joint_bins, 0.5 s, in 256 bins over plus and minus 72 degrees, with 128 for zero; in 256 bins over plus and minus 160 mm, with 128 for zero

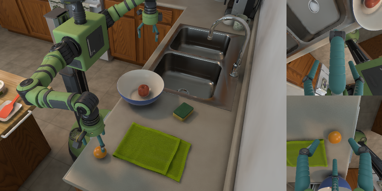R joints 110 77 -99 81 -87 101 64, 438 -510 106, 0 0 -100, -86 -50 0, 83. L joints 122 38 -88 104 -60 104 -110, 401 134 238, 0 0 -100, 0 -100 0, 102. Torso joints 705. Camera 819 -899 873, -29 65 -70, 92 40 -1

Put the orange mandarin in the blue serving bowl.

119 131 125 133 127 116 130 208 128 128 128 128 128 128 128 255 128
